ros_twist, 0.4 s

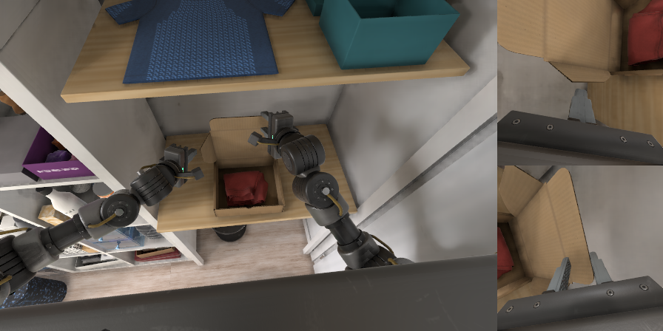R 595 -102 315, 87 24 -43, 45 -3 89, 37. L 581 124 217, 80 -34 -50, -46 19 -87, 0. Base. Head -6 57. Camera 137 -8 824, 53 -5 -85, -10 -99 0

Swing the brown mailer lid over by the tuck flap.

right_twist: {linear: {x: -0.025, y: 0.005, z: -0.038}, angular: {x: -0.01, y: -0.01, z: 0.00}}
right_gripper: {position: 0.032}
left_twist: {linear: {x: 0.000, y: 0.000, z: 0.000}, angular: {x: 0.00, y: 0.00, z: 0.00}}
left_gripper: {position: 0.000}
cmd_vel: {linear: {x: 0.000, y: 0.000}, angular: {z: 0.000}}
head: {pan: 0.00, tilt: 0.00}
